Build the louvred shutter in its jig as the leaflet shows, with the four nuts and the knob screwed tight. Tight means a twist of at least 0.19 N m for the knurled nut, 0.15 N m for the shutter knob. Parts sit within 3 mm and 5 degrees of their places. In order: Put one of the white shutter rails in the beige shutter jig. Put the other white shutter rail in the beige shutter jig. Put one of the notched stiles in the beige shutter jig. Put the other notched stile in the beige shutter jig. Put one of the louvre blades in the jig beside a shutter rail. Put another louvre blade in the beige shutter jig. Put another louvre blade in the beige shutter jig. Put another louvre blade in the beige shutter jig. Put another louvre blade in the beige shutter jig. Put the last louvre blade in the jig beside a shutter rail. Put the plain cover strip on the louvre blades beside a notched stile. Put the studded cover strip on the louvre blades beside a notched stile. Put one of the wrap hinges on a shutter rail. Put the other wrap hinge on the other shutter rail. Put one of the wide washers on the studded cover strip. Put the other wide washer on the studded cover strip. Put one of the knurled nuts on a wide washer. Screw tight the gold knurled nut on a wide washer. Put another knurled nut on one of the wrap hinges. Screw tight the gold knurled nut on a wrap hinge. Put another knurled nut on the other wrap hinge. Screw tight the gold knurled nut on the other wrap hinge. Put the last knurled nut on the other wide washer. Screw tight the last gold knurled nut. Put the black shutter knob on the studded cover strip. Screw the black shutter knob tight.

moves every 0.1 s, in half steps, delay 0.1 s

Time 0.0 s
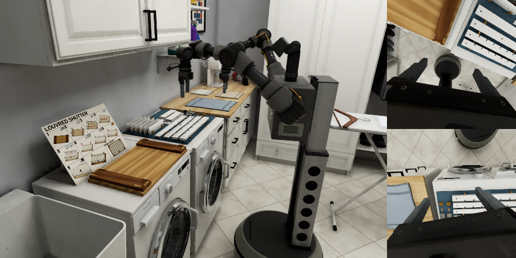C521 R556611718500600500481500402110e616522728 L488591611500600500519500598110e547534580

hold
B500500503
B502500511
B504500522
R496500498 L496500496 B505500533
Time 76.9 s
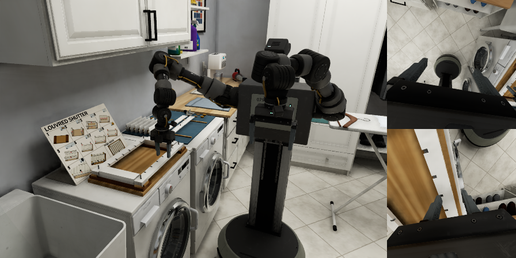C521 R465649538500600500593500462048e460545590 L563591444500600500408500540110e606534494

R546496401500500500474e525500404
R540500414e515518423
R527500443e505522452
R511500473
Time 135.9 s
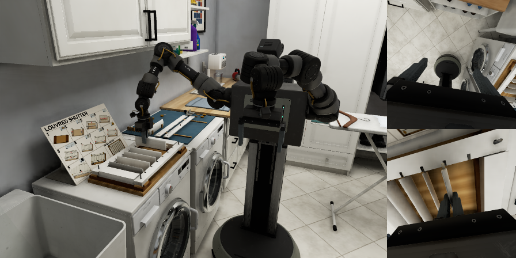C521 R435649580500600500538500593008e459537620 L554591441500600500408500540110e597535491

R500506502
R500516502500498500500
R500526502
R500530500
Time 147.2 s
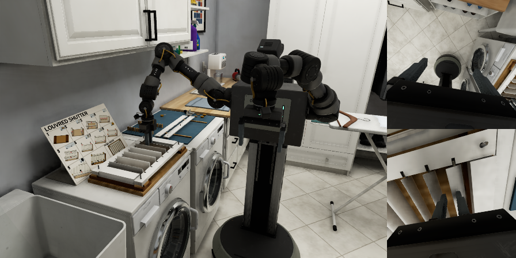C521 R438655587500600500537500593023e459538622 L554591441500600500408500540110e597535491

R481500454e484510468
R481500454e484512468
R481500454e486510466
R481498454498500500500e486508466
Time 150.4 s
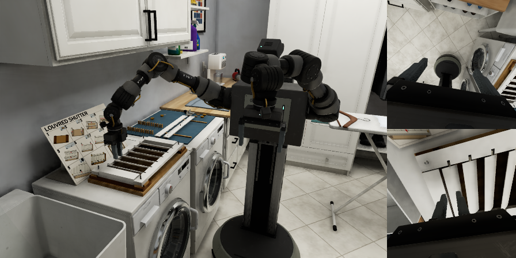C521 R413643526500600499537501593023e455545569 L554591440500600500408500540110e597534491

R500500500
hold
B496500495
B485500481
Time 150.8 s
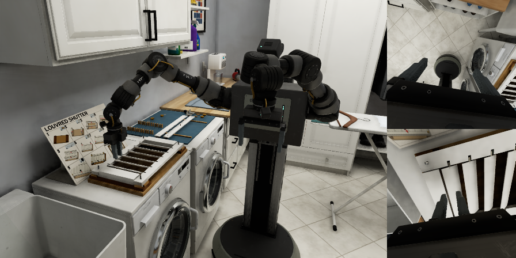C521 R413643526500600500537500593023e455544569 L554591441500600500408500540110e597534491

R499500506 L500498504 B470501463
Le506494503 B458502450
R502494520 L501490522 B454502445
B456502449
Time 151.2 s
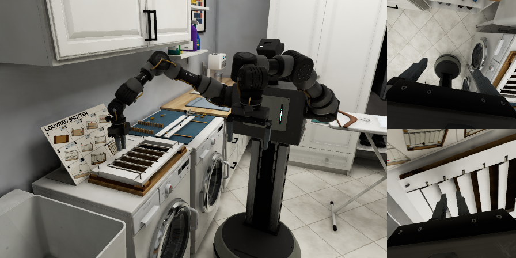C521 R412644553500600501546499589023e459544594 L543592453500600501413500549110e593534501

B465501459
R502502486 B481500478
R496506479
L496510481e494508499
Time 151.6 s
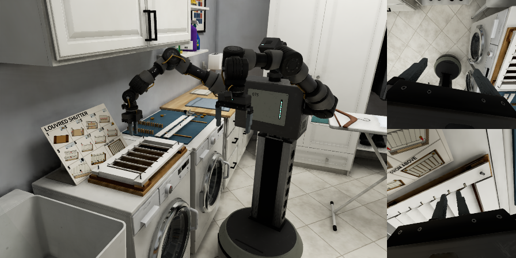C521 R417642591500600499556501583023e467545623 L537589478500600499419500559110e590534515

hold
hold
hold
hold
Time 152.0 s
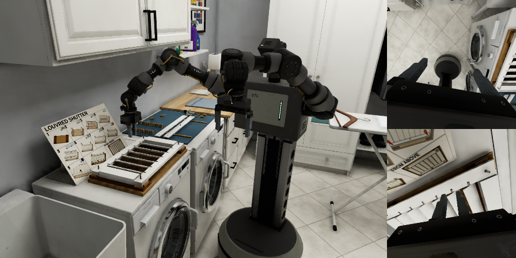C521 R416643588500600500556500583023e467545622 L536591475500600500419500559110e589535515

hold
R499502494
R500500498
hold
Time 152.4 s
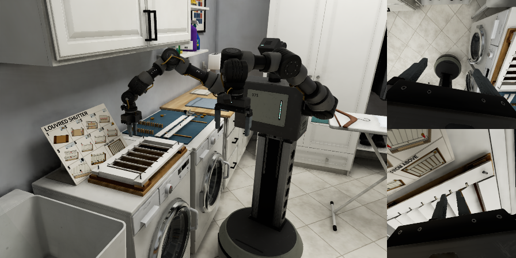C521 R416643589500600500556500583023e467545623 L536591475500600500419500559110e589535515

R503498506500502500527
R510500521500510500500
R518504540500520500500
R529504562500532500500
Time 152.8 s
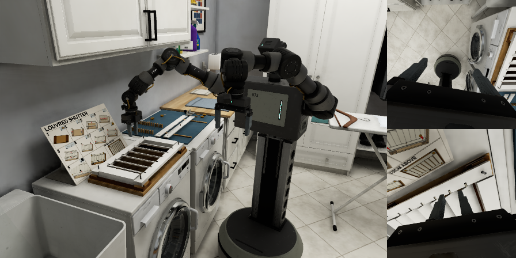C521 R417643591500600500558500581038e467544624 L536591476500600500419500559110e589535515

R535502579500538500500
R542502593500546500500
R548506606500552500500
R551506613500556498500
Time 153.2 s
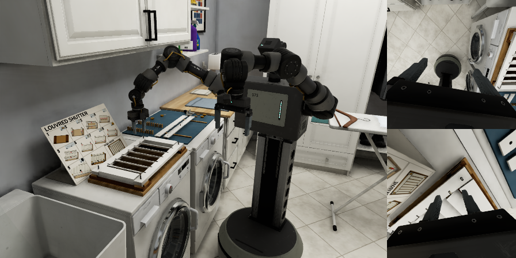C521 R424644606499600500578501563050e468543642 L536591476500600500419500559110e589535515

R551506615500558498500
R551506617500558498500e539512613
R553508617502558498500e548506604
R553506617502556498500e557500595
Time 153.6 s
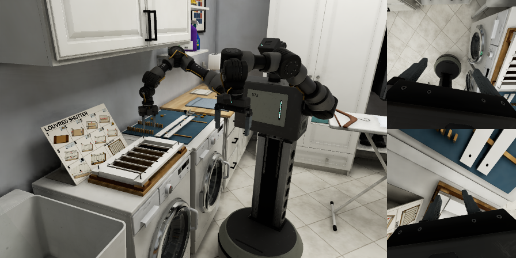C521 R434645629500600499596501528050e475546668 L536591476500600500419500559110e589535515

R553506615502554500500e563494584
R549508612502548500500e564486570
R547512600500542498500e558486555
R539514585500540498500
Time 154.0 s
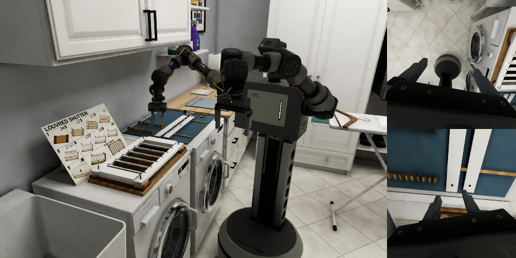C521 R445647652499600499600501491050e487545686 L536591476500600500419500559110e589535515

R529518566502538500500
R519522544502528500500
R511520525500516498500
R505512513
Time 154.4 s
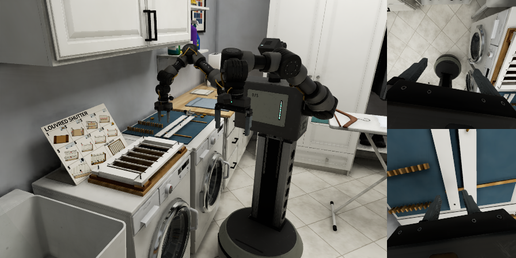C521 R451651666499600500594500465050e495544693 L536591476500600500419500559110e589535515

R502504504500502500500
hold
hold
R502500502
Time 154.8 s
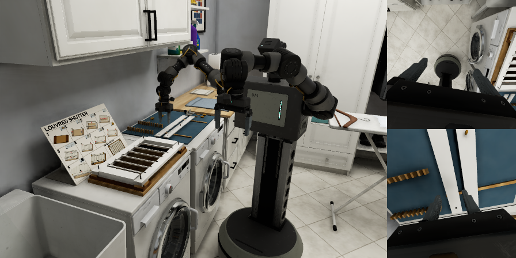C521 R452653668500600499593500463050e495545694 L536591476500600500419500559110e589535515

R506504515
R511508529
R517512542
R520516551
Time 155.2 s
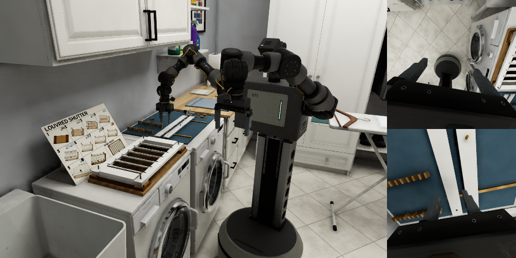C521 R453653671500600499593500463050e496545695 L536591475500600500419500559110e589535515

R523520559
R525524563502500500500
R524528557
R519532548
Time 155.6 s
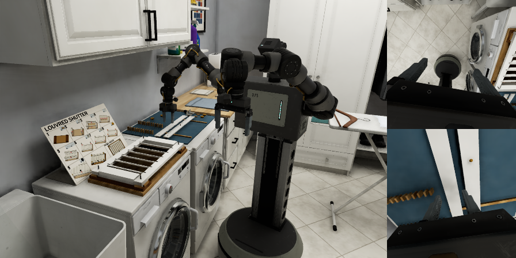C521 R458658682500600500593500463050e501545698 L536591476500600500419500559110e589535515

R514532538500502500500
R511532525
R507526513
R503520506
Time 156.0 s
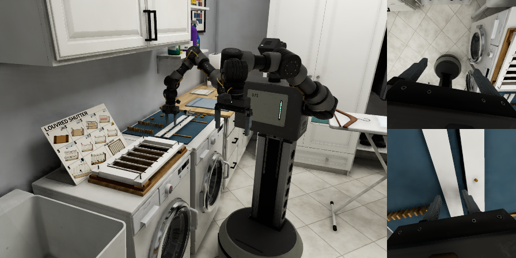C521 R461664690500600500593500462050e502548701 L536591476500600500419500559110e589535515

R502510502
hold
hold
R500500500500500500481
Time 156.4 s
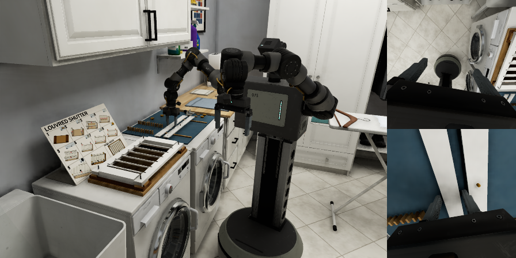C521 R461667691500600500593500462050e501550702 L536591476500600500419500559110e589535515

hold
hold
hold
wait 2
R500480500
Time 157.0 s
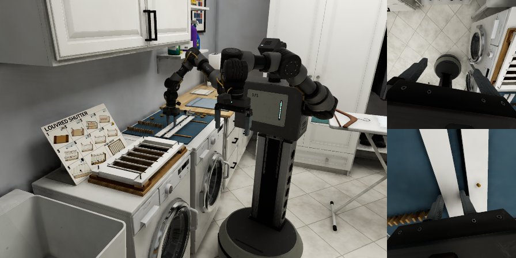C521 R461667691500600500593500462039e501550702 L536591476500600500419500559110e589535515

R500458500
R502434500
R502424498
R500424500
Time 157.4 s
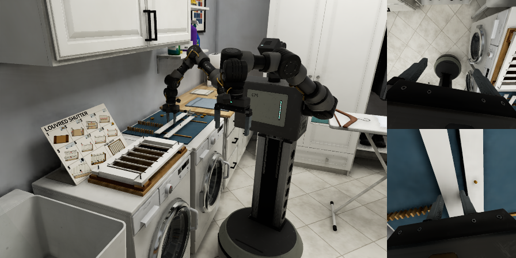C521 R461660691500600500593500462039e505545701 L536591476500600500419500559110e589535515

R500434500
R500458500
hold
R500498500
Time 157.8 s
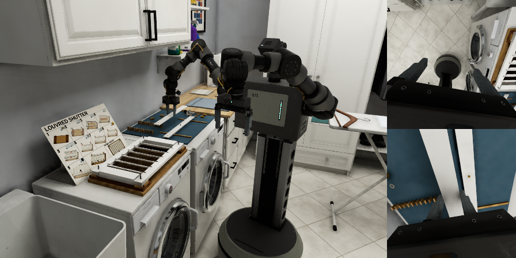C521 R461647691500600500593500462039e510537698 L536591476500600500419500559110e589535515

hold
hold
B504500505
B515500519
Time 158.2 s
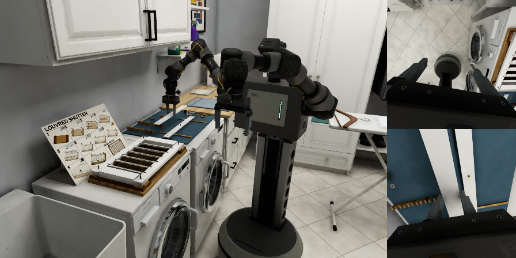C521 R461646691500600500593500462039e510537698 L536591476500600500419500559110e589535515

R498500496 L500502496 B528501537
B535502549
R496498485 B532502547
B521501530
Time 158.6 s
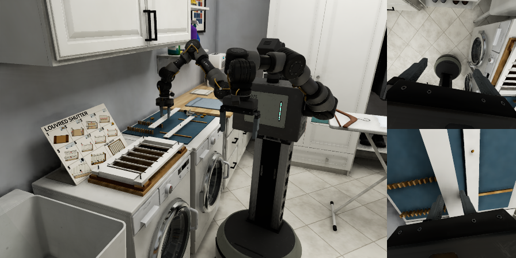C521 R449647671500600499595500470039e498537682 L542590463500600499415500552110e591535506

hold
R508500521 L507486523
R506502519 L504488521
hold
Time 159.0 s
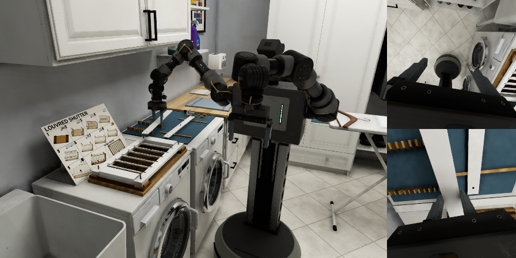C521 R443646657500600500597500475039e490537671 L547591453500600500412500547110e594535500

hold
hold
hold
hold
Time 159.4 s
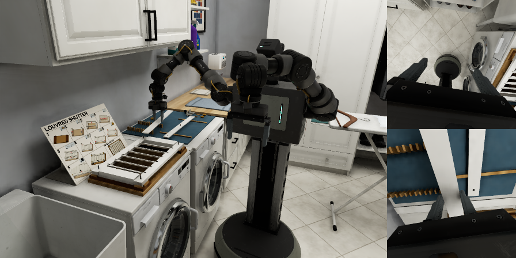C521 R443647657500600500597500475039e491537671 L546591453500600500412500548110e593535501

hold
hold
R495498475
R491498455500502500500
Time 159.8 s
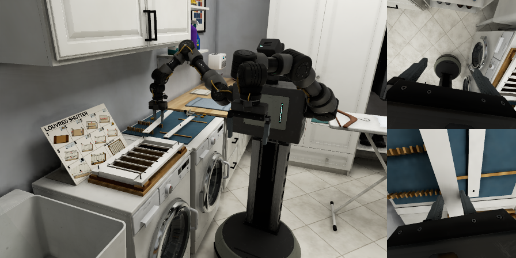C521 R443647658500600500597500475039e491537672 L546591455500600500412500548110e593535501

R487500434
R483502422500502500500
R479500403500504500500
R477500389500504500500
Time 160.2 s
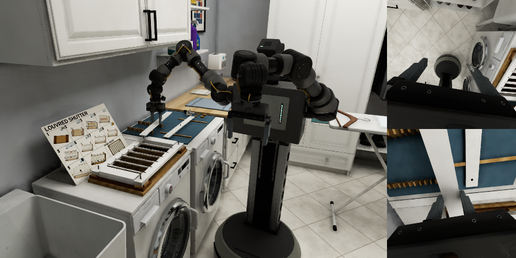C521 R441647646500600500596500473039e486538668 L546591454500600500412500548110e593535501

R476500378500504500500
R474500376500504500500
R472500376498504500500
R472500376498504500500e438528430
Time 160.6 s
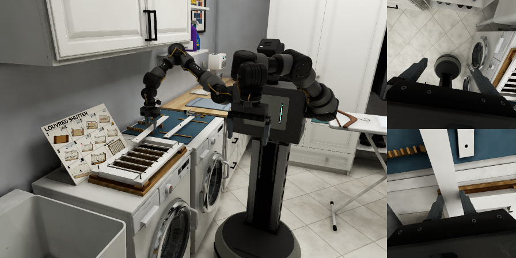C521 R435646622500600501596500470039e473542658 L546591454500600500412500548110e593535501

R472500376498506500500e441524419
R472498374e448520409
R474498372500504502500e455512400
R472498374500504502500e466500389
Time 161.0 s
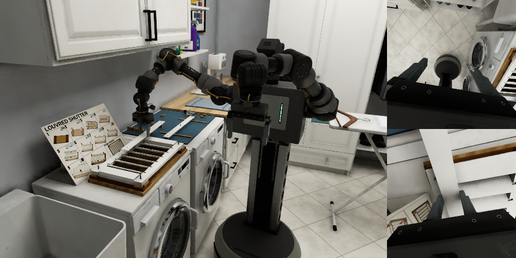C521 R429647597501600500594499467039e461547642 L546591454500600500412500548110e593535501

R475498382498504502500e479494389
R476498391498504500500
R481496405
R483496420498502500500
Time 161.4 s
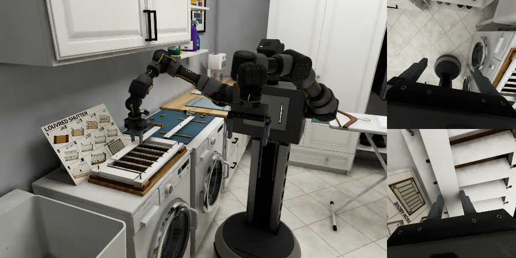C521 R424647573500600501593500464039e456547618 L546591454500600500412500548110e593535501

R487498438
R489498456498502502500
R495498477
hold
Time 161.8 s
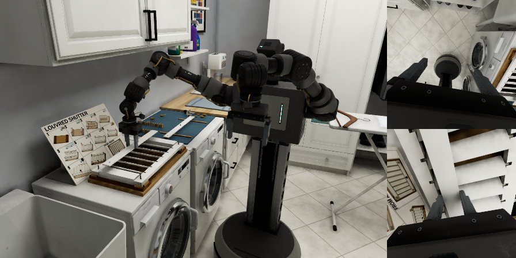C521 R421647560500600500593500462039e455547605 L546591454500600500412500548110e593535501

R500498500
hold
hold
R487500507
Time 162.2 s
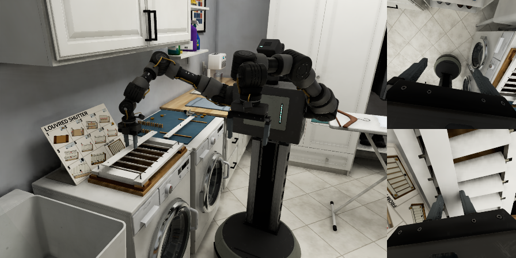C521 R421647559500600500593500462039e455547604 L546591454500600500412500548110e593535501

R472500513
R458502519
R449506520
R449510520
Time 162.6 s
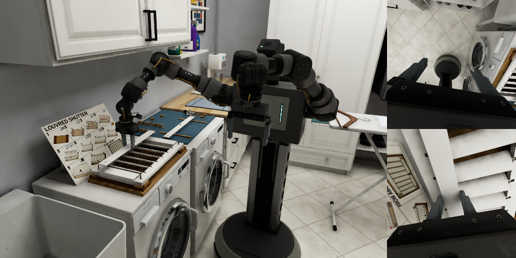C521 R416647561500600500593500462039e454549604 L546591454500600500412500548110e593535501

R456514519
R470518513
R483518508
R494512503
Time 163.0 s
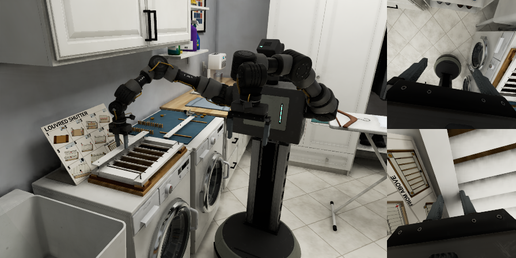C521 R407650564500600500593500462039e453553602 L546591454500600500412500548110e593535501

hold
hold
hold
hold
R500502500
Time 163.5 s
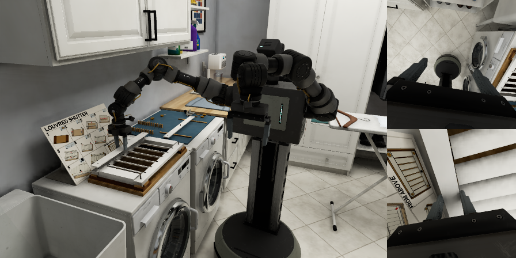C521 R406651565500600500593500462039e452554602 L546591454500600500412500548110e593535501

R500504500
R502508500
R502508500
R502512500
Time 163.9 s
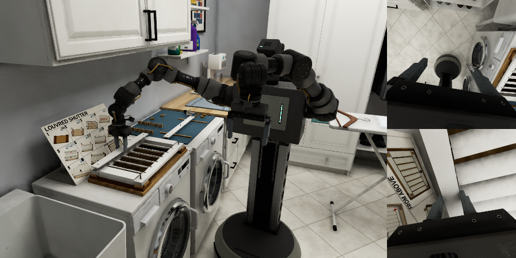C521 R406653565500600500593500462039e452554602 L546591454500600500412500548110e593535501

R500514500
R500510500
hold
hold
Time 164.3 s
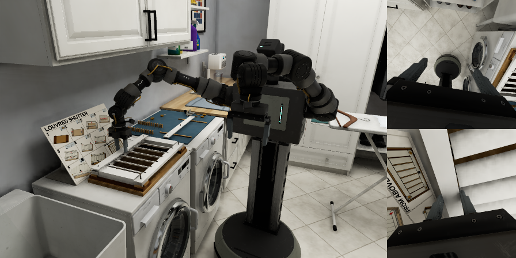C521 R406655565500600500593500462039e451556602 L546591454500600500412500548110e593535501

hold
R500500502
R498502502
R498504502
R498506500
R498508502
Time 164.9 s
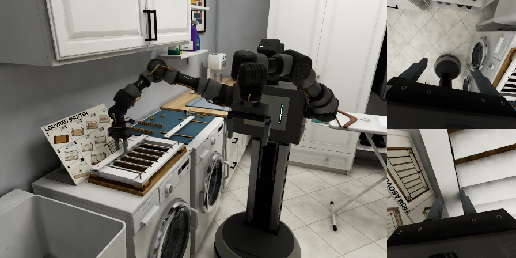C521 R406655565500600500593500462039e451556602 L546591454500600500412500548110e593535501

R498508502
R498506502
hold
hold
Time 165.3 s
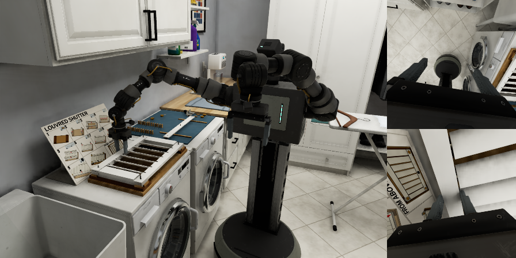C521 R406657565500600500593500463039e451557602 L546591454500600500412500548110e593535501

R500502502502500500514
R500502502502500500509
hold
hold
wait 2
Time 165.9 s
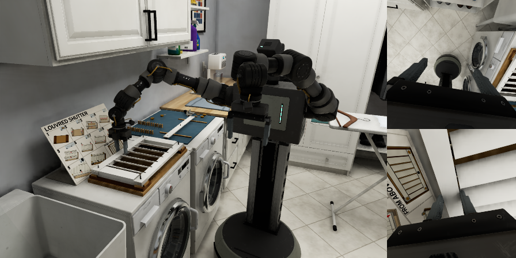C521 R406657565500600500593500463039e451557601 L546591454500600500412500548110e593535501

R500500500
hold
R500496498
R500482500
